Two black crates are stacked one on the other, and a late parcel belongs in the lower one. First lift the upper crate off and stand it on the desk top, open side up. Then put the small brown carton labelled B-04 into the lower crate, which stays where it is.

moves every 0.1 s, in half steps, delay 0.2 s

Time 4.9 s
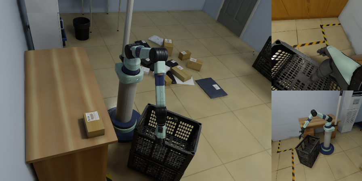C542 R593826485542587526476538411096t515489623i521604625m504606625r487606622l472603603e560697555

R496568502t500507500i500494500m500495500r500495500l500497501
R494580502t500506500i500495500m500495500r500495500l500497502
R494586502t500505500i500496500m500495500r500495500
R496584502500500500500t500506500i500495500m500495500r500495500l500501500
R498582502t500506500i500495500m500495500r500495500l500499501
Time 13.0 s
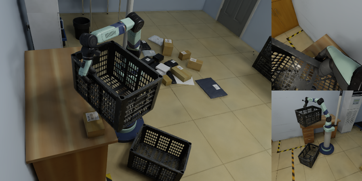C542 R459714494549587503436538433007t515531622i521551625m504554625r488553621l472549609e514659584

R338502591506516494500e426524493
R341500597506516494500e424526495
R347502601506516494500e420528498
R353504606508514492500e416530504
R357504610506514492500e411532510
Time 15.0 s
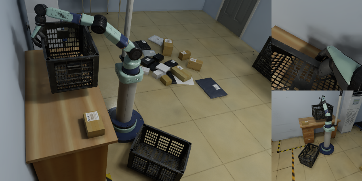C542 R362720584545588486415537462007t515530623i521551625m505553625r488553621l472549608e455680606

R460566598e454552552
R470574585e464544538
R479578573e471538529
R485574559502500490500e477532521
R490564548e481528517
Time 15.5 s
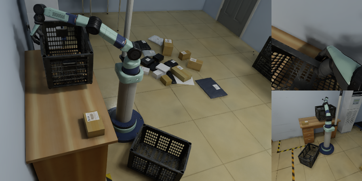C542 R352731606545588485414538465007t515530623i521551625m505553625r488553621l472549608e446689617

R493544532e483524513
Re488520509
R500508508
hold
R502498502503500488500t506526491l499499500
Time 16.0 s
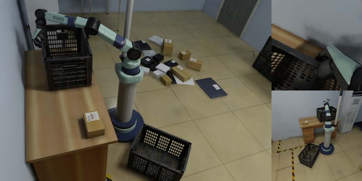C542 R349743615544588484414537465007t515530623i521551625m505553625r488553621l472549608e443692620

R504496500
R504496500501500488500
hold
hold
hold
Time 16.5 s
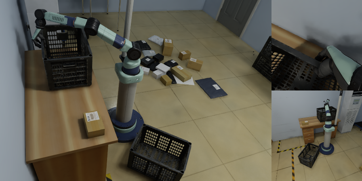C542 R349743615546587484414538465007t515530623i521551625m505553625r488553621l472549609e442694621

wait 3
R506498498502500490500
R508498498
hold
Ri498478488l501498500
hold
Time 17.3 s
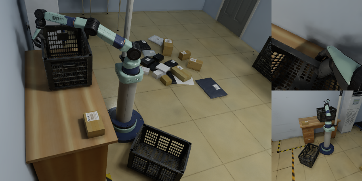C542 R349743615547587483415539465007t515530623i521551625m505553625r488553621l472549609e442693621

hold
R504498500
R504502500
R504508500e503498488
R504512500e503498486
R502512500e503498488
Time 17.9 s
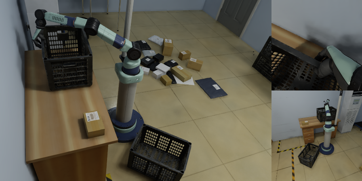C542 R350744615547587483415539465007t516530623i521551625m505553625r488553621l473549609e442693621

R502514500e500502490
R500512500e496506494
R500512500e496508496
R500512500e494510496
R500512500e496508496
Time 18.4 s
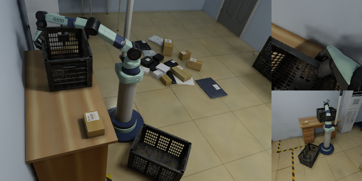C542 R350747615546587483414538465007t516530623i521551625m505553625r488553621l473549609e443692619

R500496500504500490500
hold
hold
hold
hold
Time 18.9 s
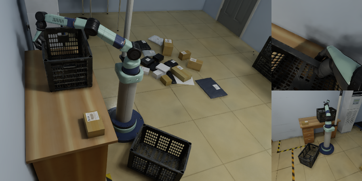C542 R350747615546587483415539465007t516530623i521551625m505553625r488553621l473549609e442693620

hold
R504500500500500500500t505523493i498482491m500491495r500494497l499499499
Rt504518495i498489495m499492496
Rt503504501i501514502m499506500r500500499l499500500
Rt502471503i502548499m498537501r499524503l495514503
Rt501444491i501568489m499563494r498553498l490539500
Rt499443486i500562480m500562486r499567487l495563484
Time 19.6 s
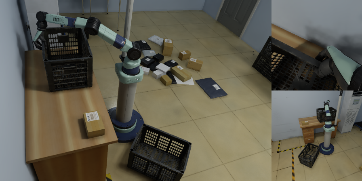C542 R350747615545588482414536465013t516529624i520557626m504556625r487554621l472550609e444691620

R500502500502500498500t498464484m501542481r502553480l503558473
Rt499483487m501519487r502528484l507535476
Rl503513488
Rt500496496r500503498l502504496
R502486500m500501500l501502498
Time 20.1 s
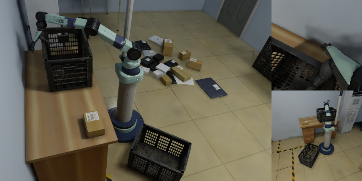C542 R350747615546587483415538465096t515466608i521629607m504629609r487629605l469622587e443693620

R502464498500502502500
R506434496500506508500
R508406494499512512500l500501499
R515386489501520516500
R521374485501528518500
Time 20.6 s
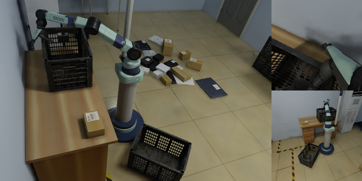C542 R351740614543588482413536467096t515463606i521629607m504631608r487631604l469625584e445689619

R535374472501532518500
R550380458501536514500
R569392439499536512500
R584404422498536508500e627414436
R598422406496534508500
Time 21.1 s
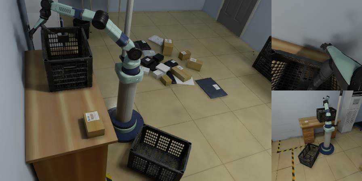C542 R355718609530592476405527484096t515463606i521629607m504631608r487631604l469625583e457675614

R607440395496532506500
R613458385494530508500
R614476377494526508500
R614494373493522512500
R610510369491518514500
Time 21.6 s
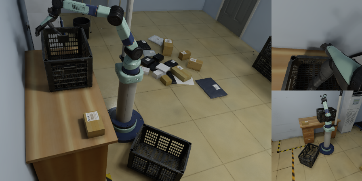C542 R374705590519593467403522506096t515463606i521629607m504631608r487631604l469625583e484659603

R606528365491512516500
R600542362491508520500
R594558360489502522500
R590570362489498526500
R586582364487492529500
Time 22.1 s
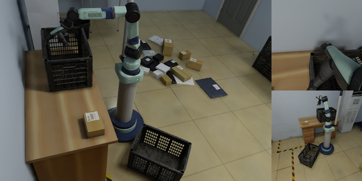C542 R396710561503592460402510516096t515463606i521629607m504631608r487631604l469625583e514650604

R584590366485490531500
R586596374483486531500
R587600382481482531500
R593602396477480531500
R596602408475478529500
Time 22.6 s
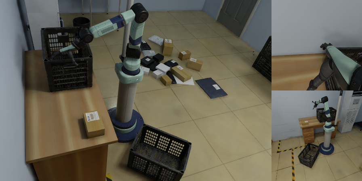C542 R410725537490587452401494510096t515463606i521629607m504631608r487631604l469625583e522650603

R599600426473476525500
R603596441471474521500
R604592455469474515500
R606588463470472507500
R603588471470470499500
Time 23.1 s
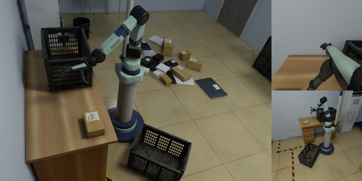C542 R428744520483576437403476497096t515463606i521629607m504631608r487631604l469625583e523652598

R597588476470468491500
R587592480473466481500
R577594483475466473500
R561598485477468467500
R545602486482472463500
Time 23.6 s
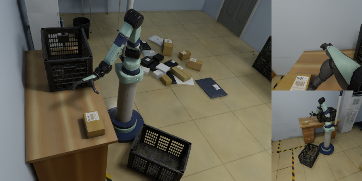C542 R449763513502561421404478481096t515463606i521629607m504631608r487631604l469625583e511657588

R527596485484476463500
R513584487486480465500
R504562492489486471500
R502538496493490482500
hold
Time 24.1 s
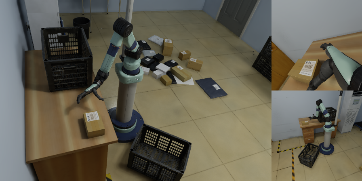C542 R456778510526549417405496468096t515463606i521629607m504631608r487631604l469625583e498667578

hold
R498502500500500500500
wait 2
R500510496
R501528488
R503546480
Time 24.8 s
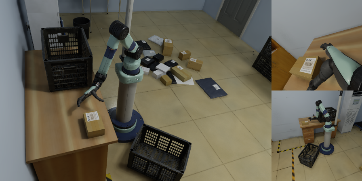C542 R456782510531545416406500465096t515463606i521629607m504631608r487631604l469625583e492671575

R505560474
R507560470
R510556464
R514544461e506542458
R514532461
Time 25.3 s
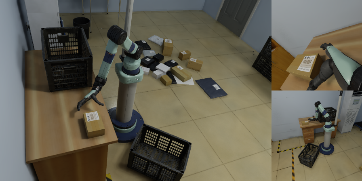C542 R456790507531545417406500465096t515463606i521629607m504631608r487631604l469625583e489678569

R513520469
R507512480500502500500
hold
hold
R500500500
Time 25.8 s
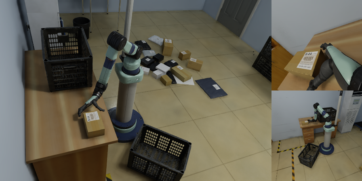C542 R459796500531545416406500465096t515463606i521629607m504631608r487631604l469625583e490684563

hold
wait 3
R496500500
R494500502
hold
hold
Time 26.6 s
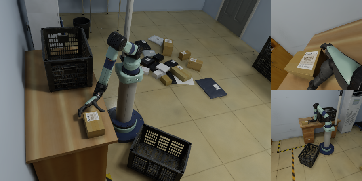C542 R458796500531545416406500466096t515463606i521629607m504631608r487631604l469625583e490684562

R500500500
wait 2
Rt500505505i500495504m500495504r500495504l501496505
hold
Ri500496504m500495504r500495504l501495505
Rt500503502i500497503m500495504r500496504l501495505
Rt500503502i500496503m500495504r500496504l501496504
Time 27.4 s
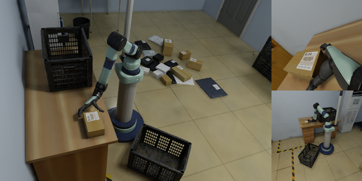C542 R458796500531545416406500466096t515467610i521626610m504627611r487627607l470622587e490684563

Rt500503502i500495504m500495504r500495504l501498502
Rt500503502i500495504m500495504r500494504l501497503
Rt500503502i500496503m500495503r500494504l500497503
Ri500495504m500495504r500495504l500496503
Rt500502501i500495503m500495503r500495503l500496504
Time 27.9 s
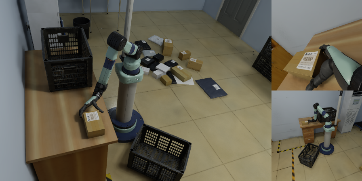C542 R458796500531545416406500466096t515471613i521620615m504619617r487620613l472617592e490684563

Rt500503502i500500499m500495503r500495503l500495504
Rt500504503i500501499m500495503r500494503l500494504
Rt500504503m500496503r500495503l500495503
Rt500505503i500501500m500495503r500495503l500495503
Rt500505503m500495502r500495502l500496503
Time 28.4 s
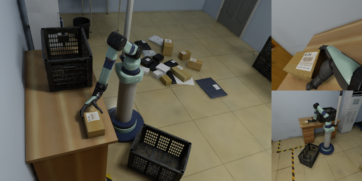C542 R458796500531545416406500466096t515476617i521617617m504612622r487612619l472609599e490684563

Rm500494501r500494501
Rt500504502i500498501m500499500r500499500l500500501
Rt500517504i500492503m500495500r500499500
Rt500530506i499485505m500492501
Rt500535504i499483505m500487501r500495501
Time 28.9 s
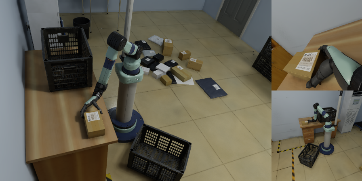C542 R458796500531545416406500466096t515480619i521617617m504607625r487607621l472604602e490684563

Rt500530503m500485502r500492502
Ri500487504m500484502
hold
Rm500484502
Rt499527503r501492502
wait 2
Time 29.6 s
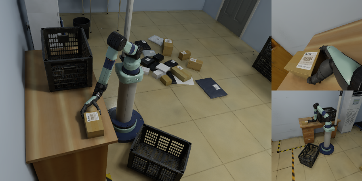C542 R458796500531545416406500465096t516490623i521610620m504608625r487607621l472603603e490684562

R502488500502496508500
R504474500503490520500t497527502m500483502
R510454498504482534500
R516440499504476546500
R528430499506472554500
R540428502505470560500t495525502i501486505m501481502r501490503
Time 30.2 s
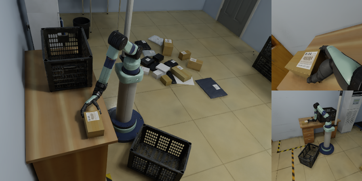C542 R459794500530549418408493462096t517491623i520611619m503609625r487608621l472603603e492682563

R552428504505468562500
R564430505505468564500
R582432508505468564500t495525502r501488503
R602436509505468562500
R622442511505470558500
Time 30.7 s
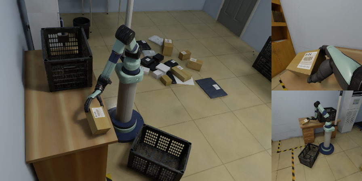C542 R467779501523564427429459442096t516491623i521612619m503609625r487609621l472603603e507670569

R636448512506472554500e596448556
R643456514504474548500t496524501m502481501r501487503
R649462515504476546500
R649474519506474542500
R651490523508470542500
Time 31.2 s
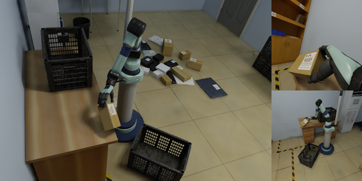C542 R491769503510574433461441429096t514491623i522611620m503609625r487609621l472603603e525660580

R647512531510466540500
R643532536512464539500
R634550540516462537500
R628564542518460535500t496522501i499486504r502486503
R620576545521458533500
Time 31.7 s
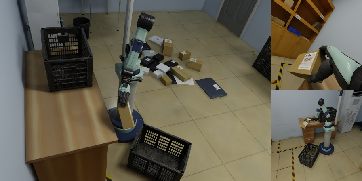C542 R519770508501579439494439421096t515491623i522611620m503609625r487609621l472603603e537657588

R614586547523456531500
R608592549523456529500
R602598549525458527500e564540463
R598602548525458525500i498487504m502480502r501485504
R596606550527458525500
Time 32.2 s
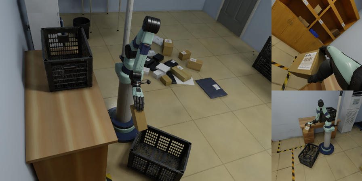C542 R540784516499587450526452416096t515491623i521611620m504609625r487609621l472603603e545660584

R594608550527458523500
R590608550527458523500t497522501i499486504r502484503
R590608550525460523500
R590608550525460523500
R592610550525460525500
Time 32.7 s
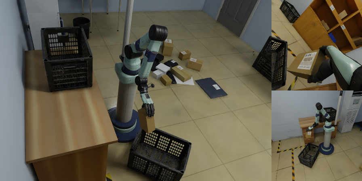C542 R559805526495594466556474421096t515491623i521611620m504609625r487609621l472603603e557670577

R590610550525460523500
R588614548525460523500
R582618546523462521500
R576624543521466519500e569594479
R566628541519470519500
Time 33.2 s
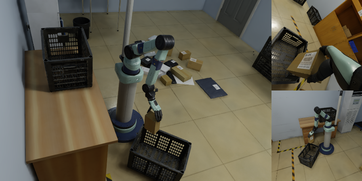C542 R578829537486597481579500439096t517491623i521611620m504609625r487608621l472603603e573686571

R558634537517474515500t494522501i500486504r502484503
R549638532515476513500
R539642528512482511500
R529644523510486508500
R519646519506490506500
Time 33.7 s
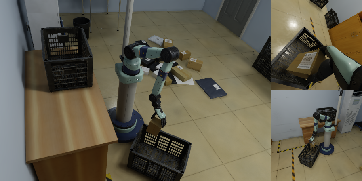C542 R589853544478597489588515455096t517491623i521611620m504609625r487608621l472603603e583703567

R509648514
R503650512
R498650510
R496650510e506654506
R496650510t493523501i499487504r502483504e499652512
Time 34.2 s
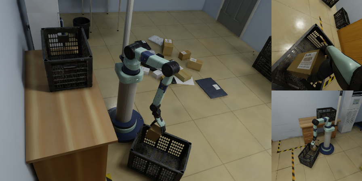C542 R593884547474596492590521462096t517491623i521611620m504609625r487608621l472603603e590737563

R495646512e491648516
R493638512e483640519
R491626514e479626521
R489612516e479612523
R489598518e477598525
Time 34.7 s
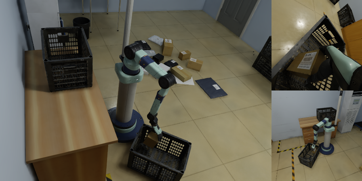C542 R592911549474596492590521462096t516491623i521611620m504609625r487609622l472603603e589760565

R489586520e479586525
R489572518e479574523
R491558516e481560521
R494538510e487540513
Re494522508
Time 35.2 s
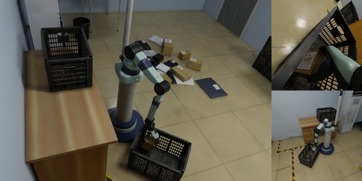C542 R590930552474596492590521462096t516491623i521611620m504609625r487609622l472603603e585780569

hold
hold
hold
R500500500t494517502i500490504m502485502r501490502l500501500
Rt498506501i500497501m501495501r500496501
Rt500499500i500501499m500501499r500501500
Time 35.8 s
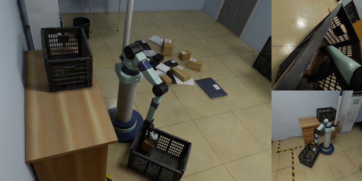C542 R589935554475596492590520462096t516491623i521611620m504609625r487609622l472603603e583785571

Rt501498500i500502498m500503498r500503499l500502499
Rt500497499i500504497m500504497r500504497l500504497
Rt500488494i500514490m500511491r500513491l500513490
Rt499484491i500513491r500510492
Rt498488493i500507496m500506495r500506495l499509493
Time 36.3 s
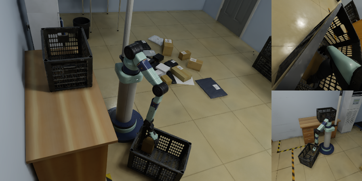C542 R589935553475596492590521462096t516487622i521616616m504614623r487613619l472606601e583785571

Rt496495497i500498503m500501499l499503497
Rt500500499i500494506
hold
Ri500497502
hold
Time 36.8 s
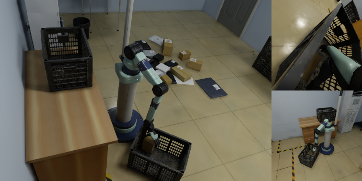C542 R589935554475596492590521462096t514473615i521623613m504621616r487622613l472617592e583785571

hold
R500496500
R500478500
R500454500
R500422500
R500396500
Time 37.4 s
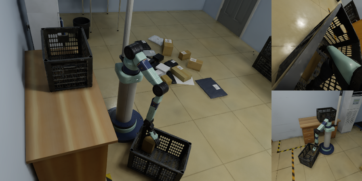C542 R589933554475596492590520462096t516473614i521620615m504621616r487622613l472617592e584782570

R500376500
R500368500
R500364498500500496500
R502362494498502492500e513372481
R507360488495506482500e499378478
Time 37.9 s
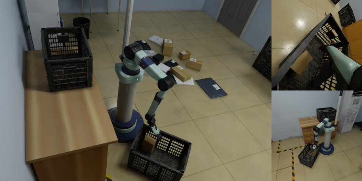C542 R589913554475596491590520462096t516473614i521620615m504621616r487622613l472617592e590766567

R511362482491510474500
R513370477490512465500
R515380475488514459500
R517394473486514455500
R517406471484516453500
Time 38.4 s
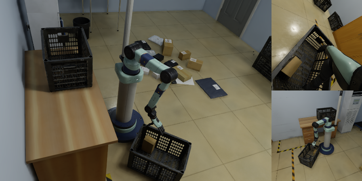C542 R592884550492599487590502456096t516473614i521620615m504621616r487622613l472617592e588739561

R519418471484516453500
R517426469484516453500
R519432469484516451500
R519436469484516451500
R519440471484514453500
